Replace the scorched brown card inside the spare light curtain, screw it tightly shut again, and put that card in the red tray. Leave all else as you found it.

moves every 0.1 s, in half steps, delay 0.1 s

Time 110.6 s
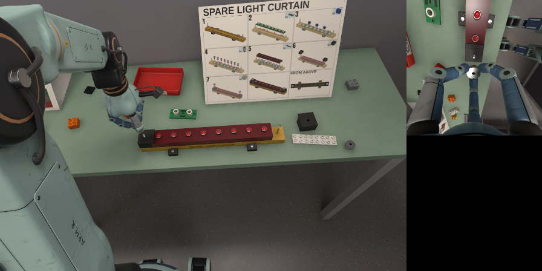C557 R442647359500600500453500412020t500481646i515509646m484508646e450532289

R469504496498592499500t500518491i481487488m518488489
R469504496498592499500
R469504496498592499500
R469504496500594500500
R469504496500592500500
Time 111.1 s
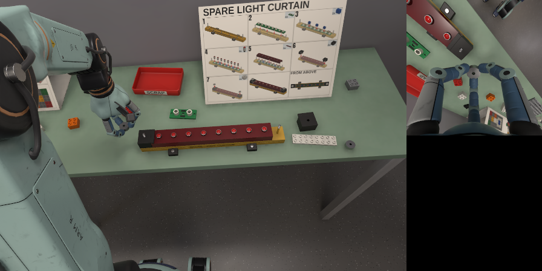C557 R434648358500600498402500479020t500481646i515508646m484508645e448533291

R469506496498592499500
R471512497498586499500
R475522497498574499500
R484540498498548499500
R494558500500522500500
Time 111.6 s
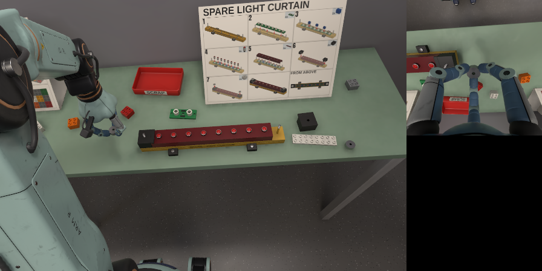C557 R425651357500600498418501558020t500481646i515508646m484508645e445534293

R499562502500508500500t500515493i485488491m514490492
R500558500t500517491i483487489m516489490
R501548498t500518491i482486488m517488490
R501536498
R500518500
